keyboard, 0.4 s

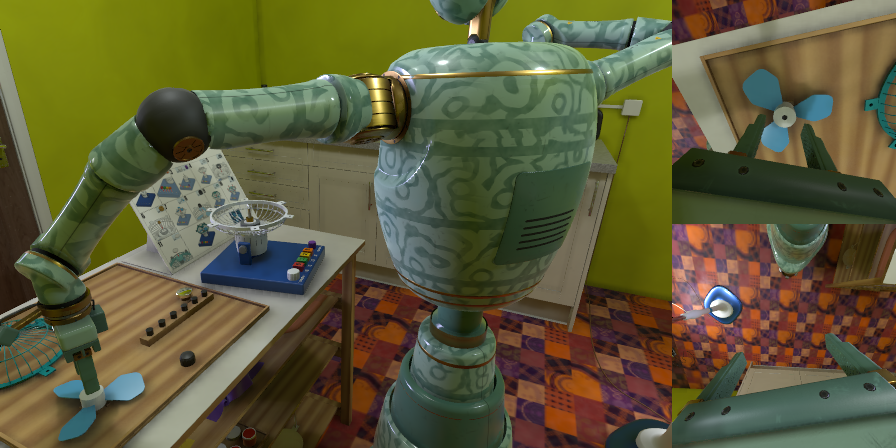R 529 172 1195, -1 100 0, -99 -1 13, 110. L -410 500 549, 0 100 0, -66 0 75, 50. Base. Camera 573, 0 38 92, 100 0 0

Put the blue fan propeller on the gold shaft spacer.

L> f29 w1 q1
